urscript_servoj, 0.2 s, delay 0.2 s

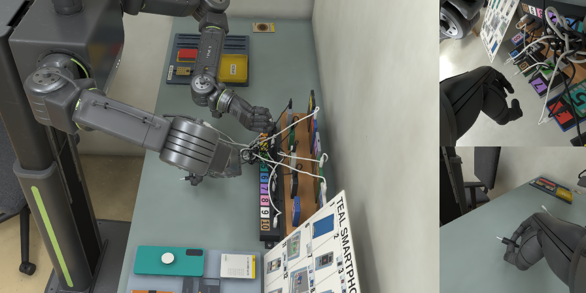R joints 92 22 -141 100 -24 33 102, 319 -58 34, -39 -10 -91, -24 97 0, 0, tips 15 30 90, 15 47 92, 6 38 52, -8 36 47, -18 35 43. L joints 70 35 -108 119 -30 -67 20, 528 31 192, 96 23 -14, -23 97 0, 6, tips 14 -26 90, 15 -53 92, 5 -37 62, -9 -34 55, -18 -32 50. Torso joints 789. Base. Camera 492 -991 1109, -7 70 -71, 99 11 0
servoj([1.6075, 0.3863, -2.4662, 1.7417, -0.4223, 0.5839, 1.7850]) # right
rq_move(255) # right
set_thumb([0.015, 0.030, 0.090]) # right
set_index([0.015, 0.047, 0.092]) # right
set_middle([0.006, 0.038, 0.052]) # right
set_ring([-0.008, 0.036, 0.047]) # right
set_little([-0.018, 0.035, 0.043]) # right
servoj([1.2149, 0.6031, -1.8916, 2.0794, -0.5307, -1.1715, 0.3462]) # left
rq_move(237) # left
set_thumb([0.014, -0.026, 0.090]) # left
set_index([0.015, -0.053, 0.092]) # left
set_middle([0.005, -0.037, 0.062]) # left
set_ring([-0.009, -0.034, 0.055]) # left
set_little([-0.018, -0.032, 0.050]) # left
set_torso([0.789])
set_base([0.000, 0.000, 0.0000])

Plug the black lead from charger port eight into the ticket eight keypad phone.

servoj([1.5856, 0.4478, -2.4293, 1.7873, -0.6702, 0.7688, 1.7453]) # right
set_thumb([0.016, 0.035, 0.087]) # right
set_index([0.016, 0.041, 0.090]) # right
set_ring([-0.008, 0.035, 0.047]) # right
servoj([1.2111, 0.6016, -1.8937, 2.0756, -0.5362, -1.1714, 0.3494]) # left
rq_move(236) # left
set_index([0.015, -0.053, 0.091]) # left
set_little([-0.018, -0.033, 0.049]) # left
set_torso([0.791])
set_base([0.000, 0.000, -0.0001])
